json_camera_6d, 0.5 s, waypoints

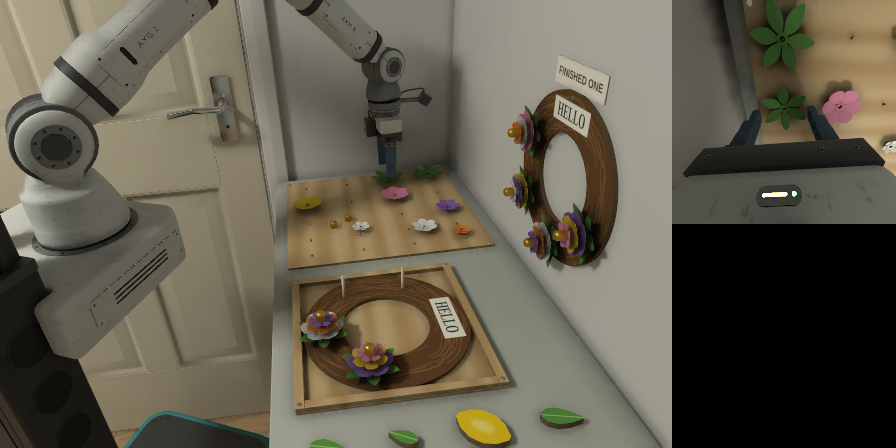R 116 -134 1143, 9 87 49, 15 48 -87, 66. Base. Camera 499, -8 -87 -50
{"arm": {"position": [0.116, -0.134, 1.143], "rotation": [0.984, -0.150, 0.093, 0.154, 0.476, -0.866], "gripper": 0.066}, "base": [0.000, 0.000, 0.000]}

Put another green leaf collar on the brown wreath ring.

{"arm": {"position": [0.117, -0.121, 1.150], "rotation": [0.982, -0.156, 0.104, 0.167, 0.474, -0.865], "gripper": 0.066}, "base": [0.000, 0.000, 0.000]}
